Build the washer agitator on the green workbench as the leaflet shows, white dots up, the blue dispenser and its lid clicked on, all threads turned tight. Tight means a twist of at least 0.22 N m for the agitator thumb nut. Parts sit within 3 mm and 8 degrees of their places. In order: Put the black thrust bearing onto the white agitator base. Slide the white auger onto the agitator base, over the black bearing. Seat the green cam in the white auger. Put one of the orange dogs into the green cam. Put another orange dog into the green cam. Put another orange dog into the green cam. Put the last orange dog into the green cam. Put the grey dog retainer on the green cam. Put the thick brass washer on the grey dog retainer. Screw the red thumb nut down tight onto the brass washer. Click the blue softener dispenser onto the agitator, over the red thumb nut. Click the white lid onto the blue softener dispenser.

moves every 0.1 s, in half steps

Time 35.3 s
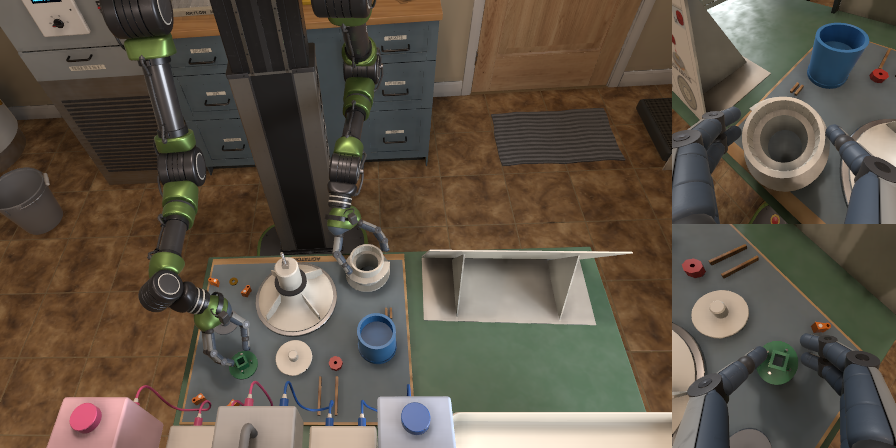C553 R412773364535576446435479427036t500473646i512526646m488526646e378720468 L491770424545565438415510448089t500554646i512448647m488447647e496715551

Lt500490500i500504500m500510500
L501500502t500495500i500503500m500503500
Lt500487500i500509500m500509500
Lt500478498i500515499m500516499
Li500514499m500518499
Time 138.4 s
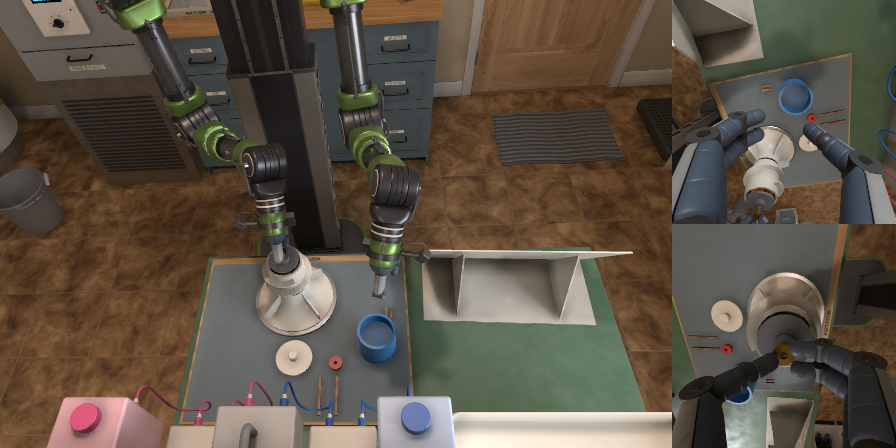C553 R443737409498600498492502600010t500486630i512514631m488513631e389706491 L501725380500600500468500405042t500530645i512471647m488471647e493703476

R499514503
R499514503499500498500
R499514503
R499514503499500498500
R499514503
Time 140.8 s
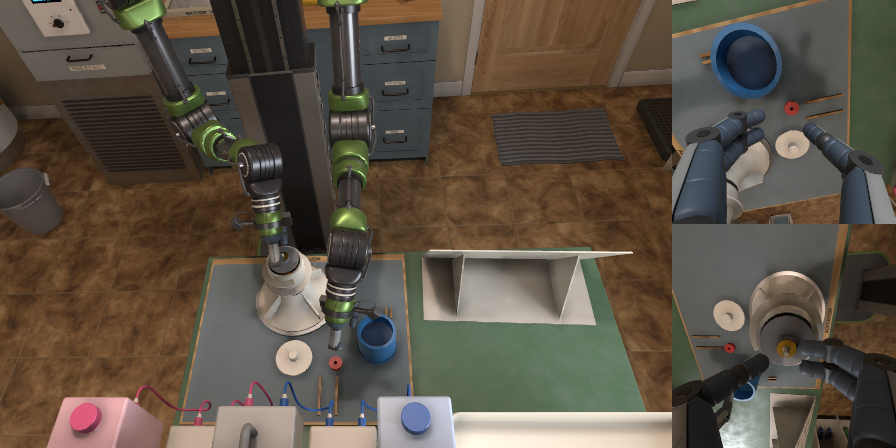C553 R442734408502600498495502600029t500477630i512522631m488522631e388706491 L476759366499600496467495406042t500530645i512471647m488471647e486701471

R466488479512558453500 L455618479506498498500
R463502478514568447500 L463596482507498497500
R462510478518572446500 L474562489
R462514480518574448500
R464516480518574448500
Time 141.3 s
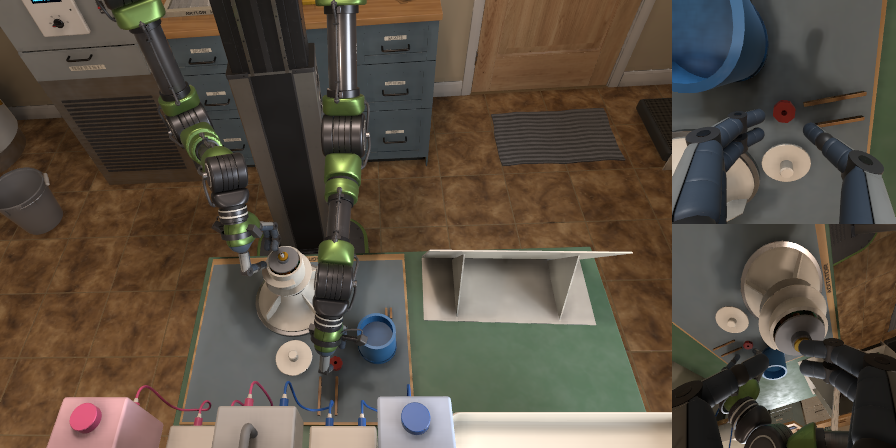C553 R436734404536593499538487592029t500477630i512522631m488523631e384707493 L469777362500600500469500405042t500530645i512471647m488471647e483697462

R467518481521574449500
R467520481522574451500
R467522481524574450500
R468526483524574452500
R469528482527574453500
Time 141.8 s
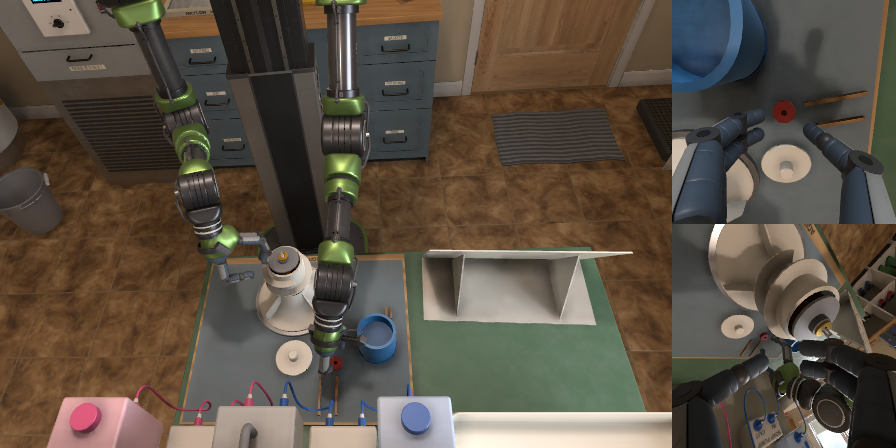C553 R430738399563577486568455559029t500477630i512522631m488523631e380707497 L469777362500600500469500405042t500530645i512471647m488471647e483697462

R472530483528574455500
R473532485528576455500
R475532486530576456500
R476534488530576456500
R476536488533576457500
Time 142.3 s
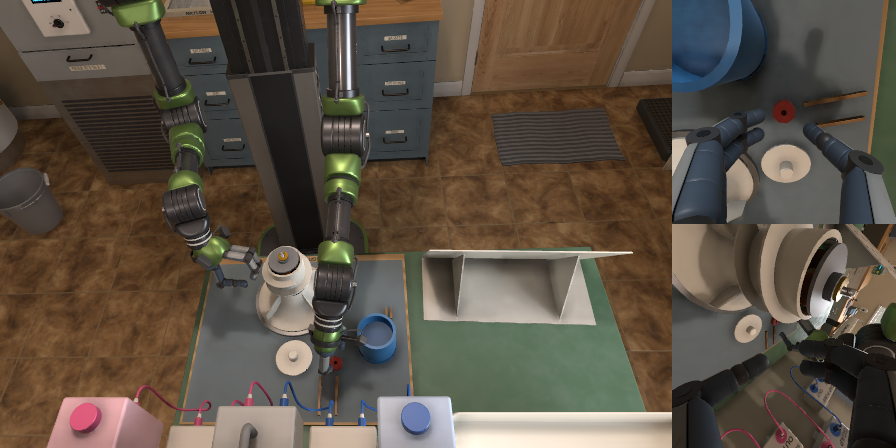C553 R425744395571560464567426510029t500477630i512522631m488523631e378707501 L469777362500600500469500405042t500530645i512471647m488471647e483697462

R479538489534576459500
R480538486534576459500
R480540488536576460500
R480540488537576462500
R481540490539576463500
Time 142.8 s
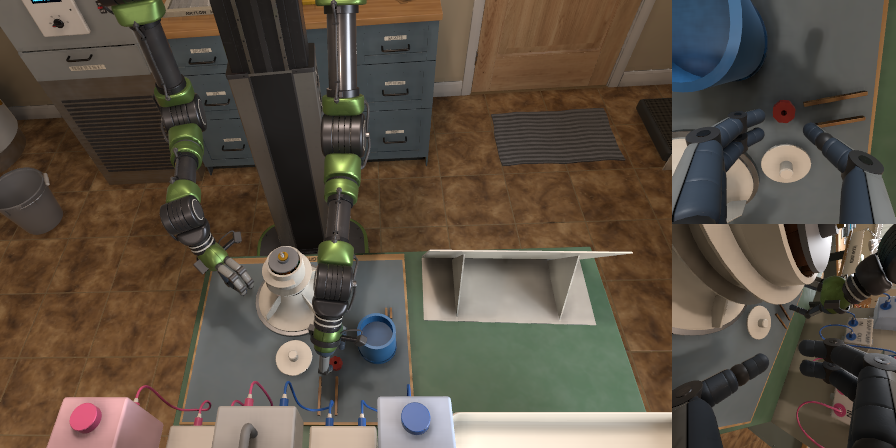C553 R421752392562552441536415462029t500477630i512522631m488523631e378708503 L469777362500600500469500405042t500530645i512471647m488471647e483697462

R483540489542574464500
R482540488543574466500
R482540488543574468500
R484540487544574470500
R483538485546574469500
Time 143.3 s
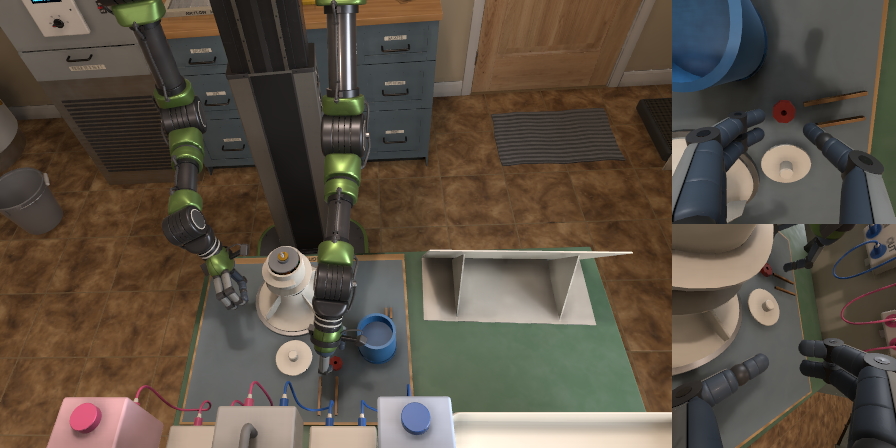C553 R417760388540559430488428432029t500477630i512522631m488523631e378707501 L469777362500600500469500405042t500530645i512471647m488471647e483697462

R483538485549574470500
R483538485551574472500
R483538485552572473500
R484536487551568476500
R484534487548562479500
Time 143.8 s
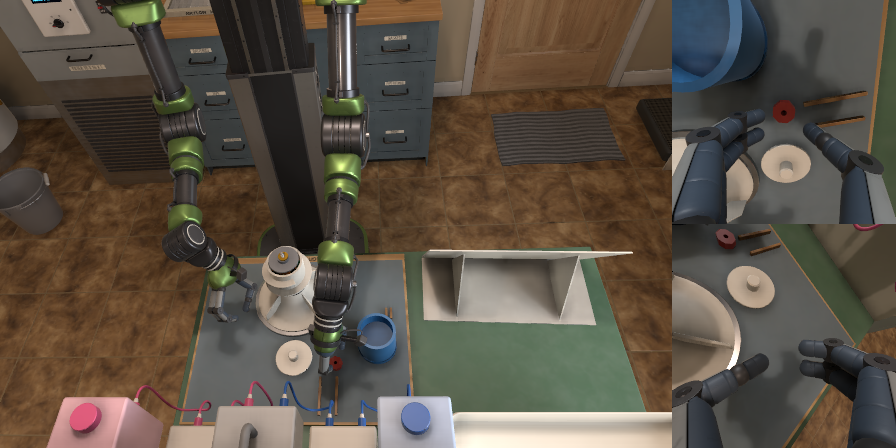C553 R413769385520577439440460431029t500477630i512522631m488523631e379707492 L469777362500600500469500405042t500530645i512471647m488471647e483697462

R487528488545554483500
R490522491537544486500
R493514494526530490500
hold
hold
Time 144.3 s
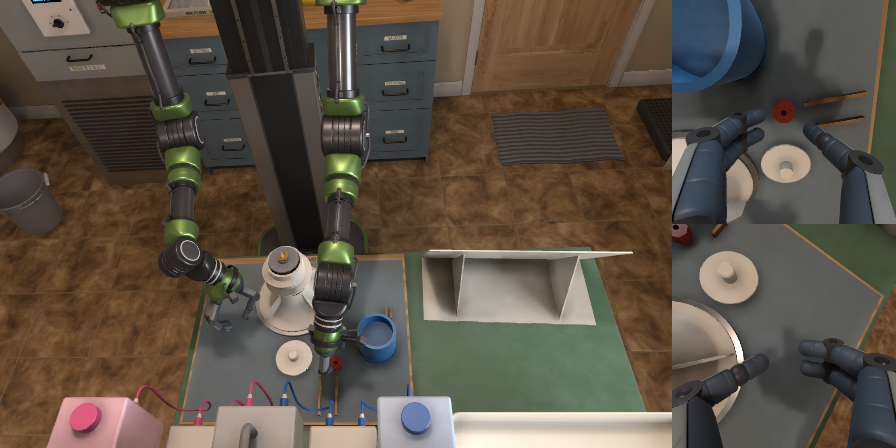C553 R411774383512588454419482444029t500477630i512522631m488523631e380705484 L469777362500600500469500405042t500530645i512471647m488471647e483697462

R499498503
hold
hold
L501516502500502500500
L503534501
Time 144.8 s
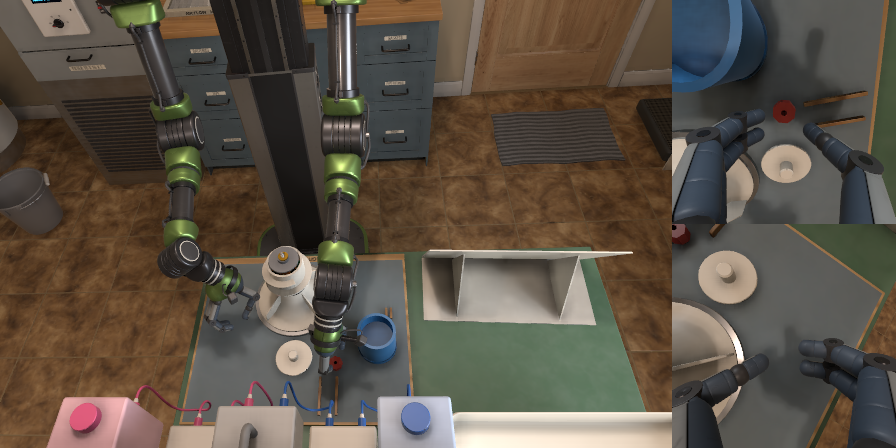C553 R411774384512588455419483445029t500477630i512522631m488523631e380705484 L469778362500600500468500405042t500530645i512471647m488471647e483697462

L503548501
L502548499500502500500
L503544501
L501536502
L501524502
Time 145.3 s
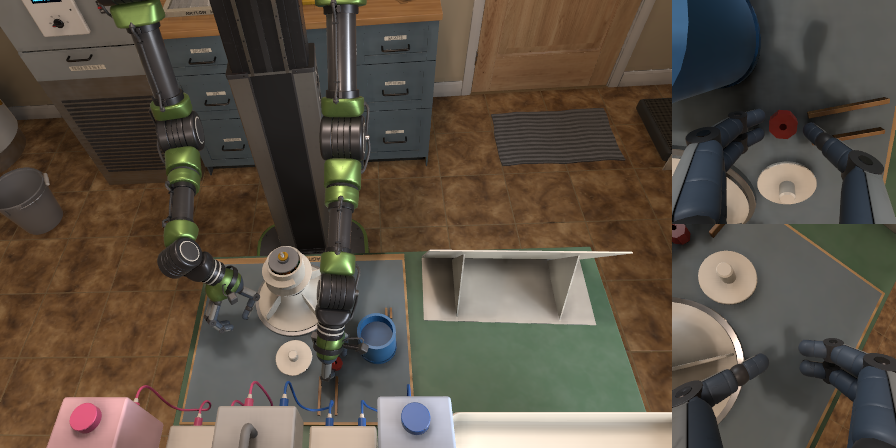C553 R411774383512588455419482444029t500477630i512522631m488523631e380705484 L469787362500600500467500406042t500530645i512471647m488471647e483693456

hold
hold
hold
hold
Lm500501499
Lt500492500i500509500m500509500
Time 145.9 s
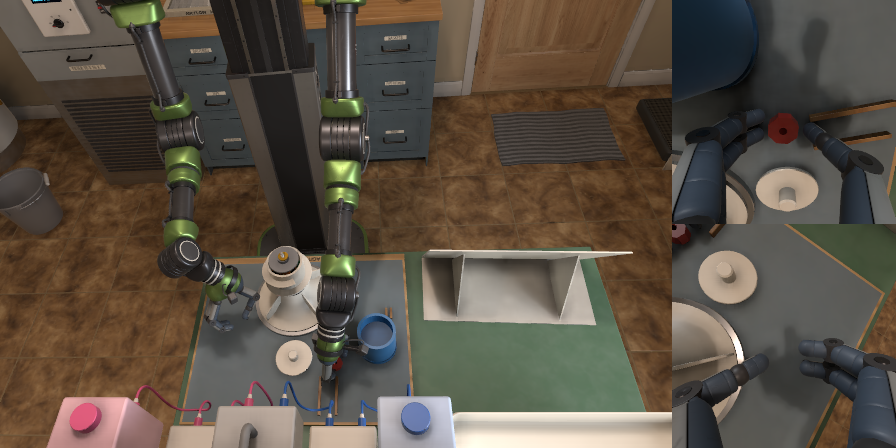C553 R411774384512588455419482444029t500477630i512522631m488523631e380705484 L469789362500600500467500406042t500530645i512471647m488471647e483692455

Lt500498500i500502500m500502500
Lt500494498i500507498m500505499
Lt500489497i500513497m500508498
Lt500487496i500514497m500510497
Lm500509498
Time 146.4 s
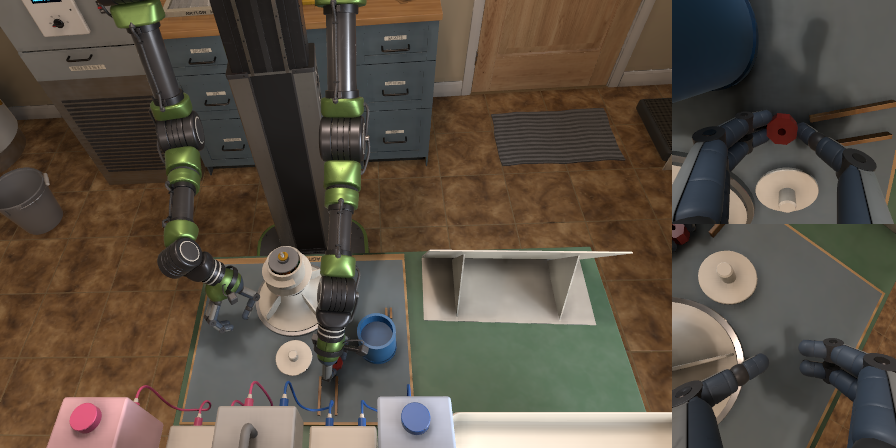C553 R411774383512588455419482444029t500477630i512522631m488523631e380705484 L469789362500600500467500406025t500520644i512479646m488478646e483692455

Lt500491497i500508498m500509498
hold
Li500508498
hold
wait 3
L500498504
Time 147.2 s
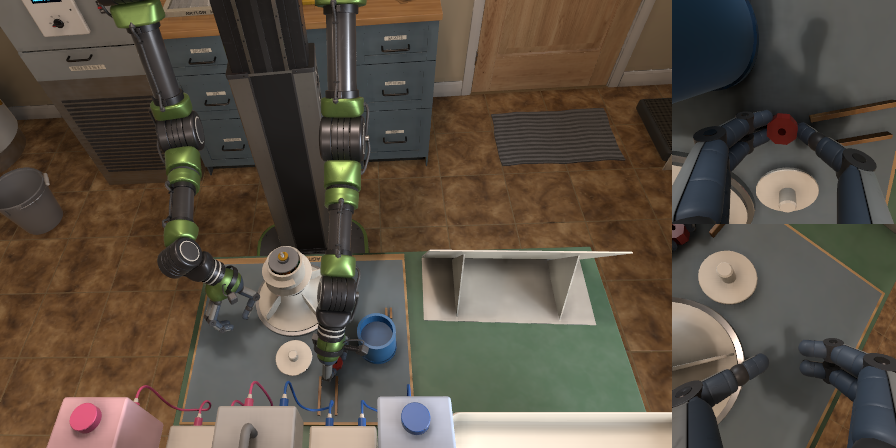C553 R411774384512588455419482444029t500477630i512522631m488523631e380705484 L469789362500600500467500406024t500520644i512479646m488479646e483693455

hold
hold
hold
hold
Rt500493506i500506505m500506505
Rt500477515i500522514m500522514
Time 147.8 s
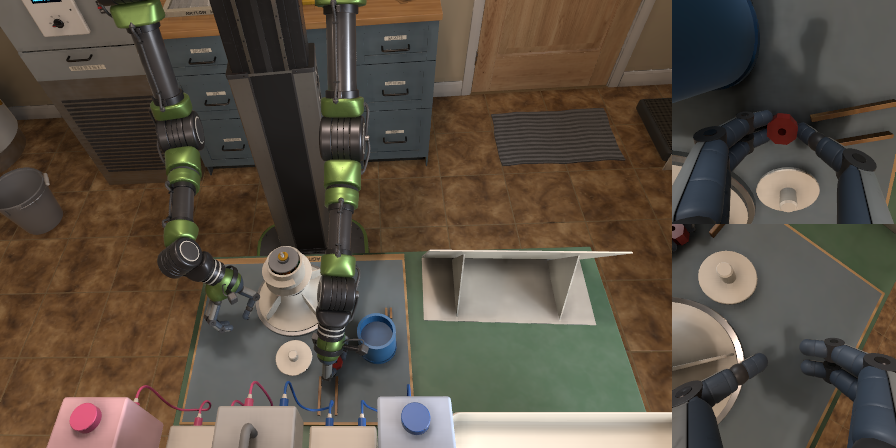C553 R411774384512588455419482444036t500473633i512526634m488526634e380705484 L469789362500600500467500406024t500520644i512479646m488479646e483693455

Rt500460516i500540516m500539516
Rt500460510i500543509m500543509
hold
Rt500485498i500514498m500515498
Ri500505499m500505499
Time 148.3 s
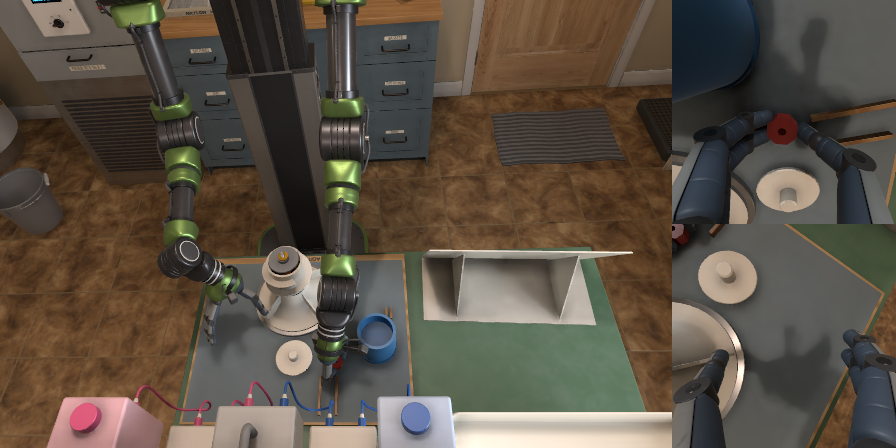C553 R411774384512588455419482444126t500427646i512572647m488573647e380705484 L469789362500600500467500406024t500520644i512479646m488479646e483693455

hold
Rt500504500i500496500m500495500 L501492502
Rt500512500i500488500m500487500 L500470506
Rt500512500i500488500m500488500 L499442513496502501500
Rt500511500i500489500m500489500 L492414535490504502500
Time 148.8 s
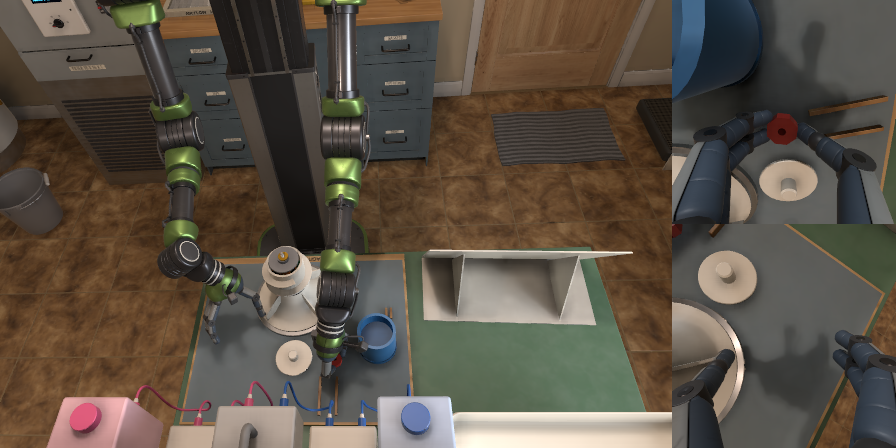C553 R411774383512588455419482444110t500435646i512563647m488562647e380705484 L469785362500600500467500406024t500520644i512479646m488479646e483695459

Rt500511500i500489500m500489500 L487396561484506504500
Rt500511500i500489500m500488500 L481380583482508505500
Rt500511500i500489500m500489500 L479368596484512504500
Rt500511500i500489500m500489500 L478362603488514502500
Rt500511500i500489500m500488500 L476360604492514501500
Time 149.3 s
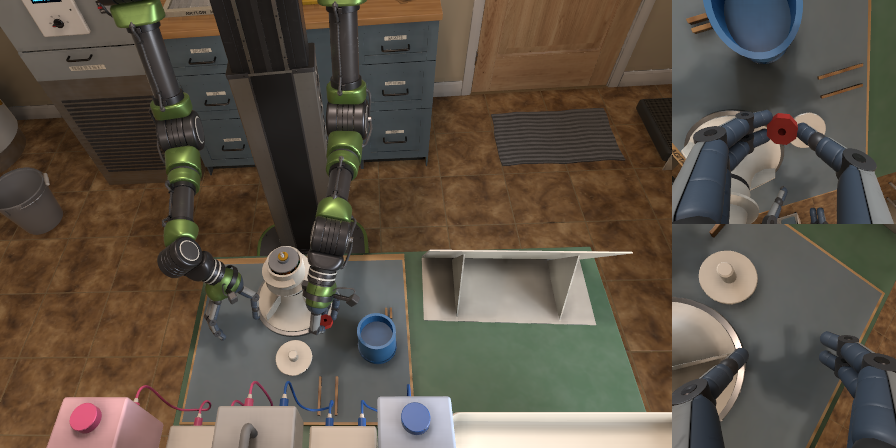C553 R411774384512588455419482444075t500453646i512546647m488545647e380705484 L465759379497599488460488409024t500520644i512479646m488479646e485705485

Rt500511500i500488500m500488500 L474360604494514502500
Rt500511500i500488500m500488500 L471362603496514501500
Rt500512500i500488500m500488500 L460370608498518501500
Rt500508500i500493500m500498500 L443382608501524497500
Rt500505499i500496499m500496499 L422410603509530496500
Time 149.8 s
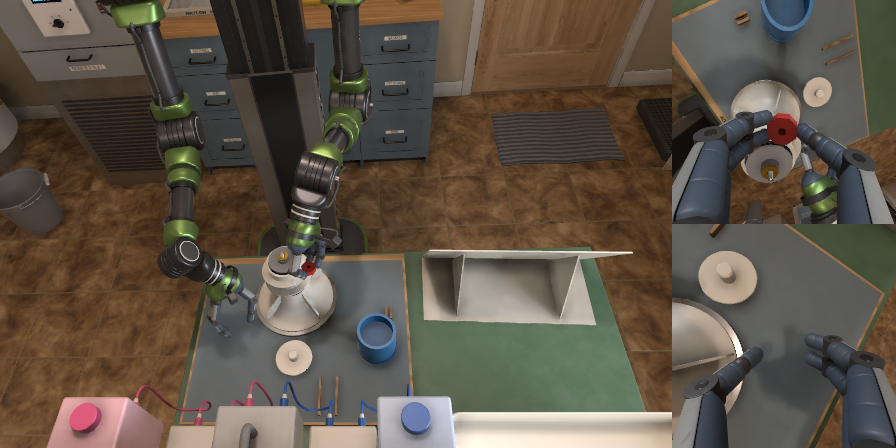C553 R411774384512588455419482444046t500468646i512531647m488531647e380705484 L459736397496599486451486414024t500520644i512479646m488479646e487707502

Rt500503500i500497500m500497500 L402442591515536494500
Rt500503499m500498499 L398476574521536492500
Rt500507498i500495499m500495499 L403496555522532491500
Rt500501500i500499500m500499500 L432504535519522493500
Rt500504499i500497499m500496500 L462504519
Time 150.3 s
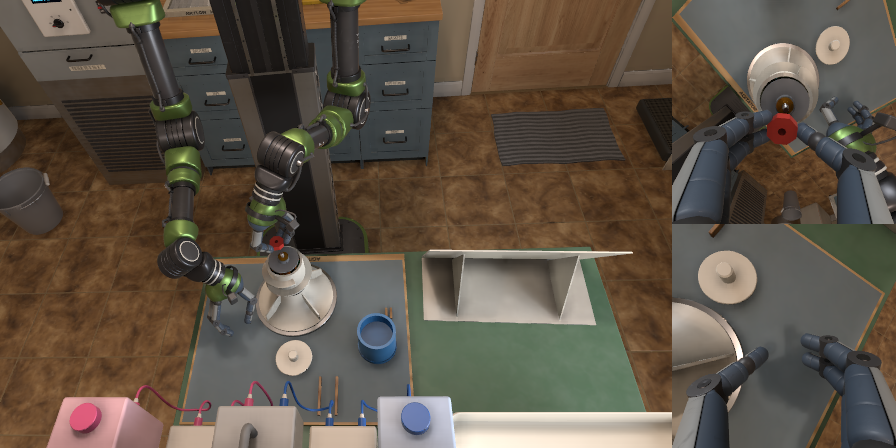C553 R410774383512588455419482444036t500474645i512527646m488527646e380705483 L440729412500600499433499426024t500520644i512479646m488479646e485707499

Rt500499501i500500501m500501501
Rt500504500i500496500m500497500
Rt500498501i500500501m500500501 L499498503500502500500
hold
Ri500501500m500501500
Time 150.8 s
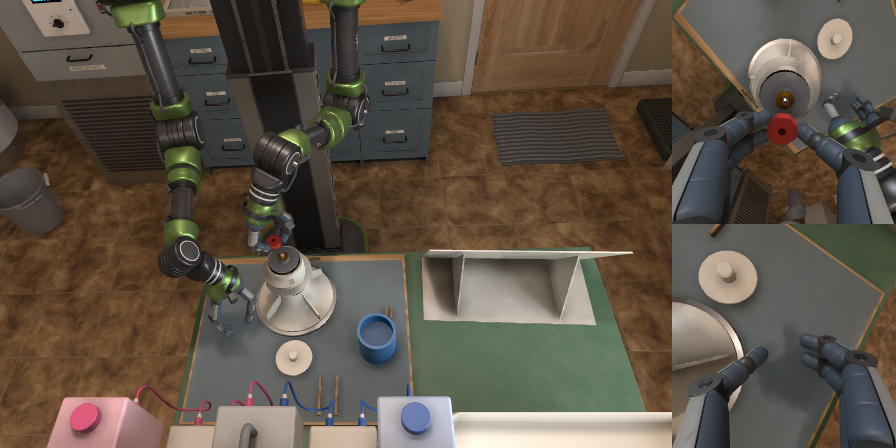C553 R411774384512588455419482444035t500473645i512525647m488526647e380705484 L439730413500600500431500427024t500520644i512479646m488479646e484707498

Rt500499500 L505500496502500499500
L514504486503500497500
L521508477505500496500
L521514477
L515516483503500497500
